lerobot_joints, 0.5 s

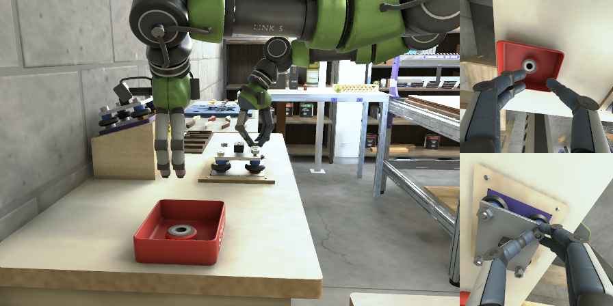R joints -10 12 74 27 -56 136, 579 -93 68, -2 0 -100, -70 -71 2, 6, tips 0 -12 144, 12 12 146, -12 11 146. L joints 25 19 75 40 -94 90, 563 366 125, 0 0 -100, 38 -93 0, 32, tips 0 25 145, 12 -25 146, -12 -25 147. Torso joints 829. Base. Camera 259 896 291, 36 -90 -24, -93 -37 0
{"right_j1.pos": -9.8, "right_j2.pos": 12.2, "right_j3.pos": 74.3, "right_j4.pos": 26.6, "right_j5.pos": -56.0, "right_j6.pos": 135.7, "right_grip.pos": 5, "right_thumb_x.pos": 0.0, "right_thumb_y.pos": -11.9, "right_thumb_z.pos": 144.5, "right_index_x.pos": 11.5, "right_index_y.pos": 11.7, "right_index_z.pos": 146.1, "right_middle_x.pos": -11.5, "right_middle_y.pos": 10.7, "right_middle_z.pos": 145.9, "left_j1.pos": 25.0, "left_j2.pos": 18.5, "left_j3.pos": 74.9, "left_j4.pos": 40.3, "left_j5.pos": -94.4, "left_j6.pos": 89.8, "left_grip.pos": 26, "left_thumb_x.pos": 0.0, "left_thumb_y.pos": 24.8, "left_thumb_z.pos": 144.9, "left_index_x.pos": 11.5, "left_index_y.pos": -24.5, "left_index_z.pos": 146.5, "left_middle_x.pos": -11.5, "left_middle_y.pos": -24.8, "left_middle_z.pos": 146.5, "t1.pos": 829.1, "forward.pos": 0.0, "left.pos": 0.0, "turn_left.pos": 0.0}

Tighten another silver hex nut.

{"right_j1.pos": -13.0, "right_j2.pos": 9.9, "right_j3.pos": 77.3, "right_j4.pos": 8.8, "right_j5.pos": -47.5, "right_j6.pos": 166.1, "right_grip.pos": 0, "right_thumb_x.pos": 0.0, "right_thumb_y.pos": 2.5, "right_thumb_z.pos": 138.0, "right_index_x.pos": 11.5, "right_index_y.pos": 0.8, "right_index_z.pos": 141.8, "right_middle_x.pos": -11.5, "right_middle_y.pos": 1.9, "right_middle_z.pos": 142.4, "left_j1.pos": 25.0, "left_j2.pos": 18.5, "left_j3.pos": 74.8, "left_j4.pos": 40.4, "left_j5.pos": -94.4, "left_j6.pos": 89.8, "left_grip.pos": 26, "left_thumb_x.pos": 0.0, "left_thumb_y.pos": 24.9, "left_thumb_z.pos": 144.9, "left_index_x.pos": 11.5, "left_index_y.pos": -25.0, "left_index_z.pos": 146.4, "left_middle_x.pos": -11.5, "left_middle_y.pos": -24.6, "left_middle_z.pos": 146.5, "t1.pos": 829.2, "forward.pos": 0.0, "left.pos": 0.0, "turn_left.pos": 0.0}
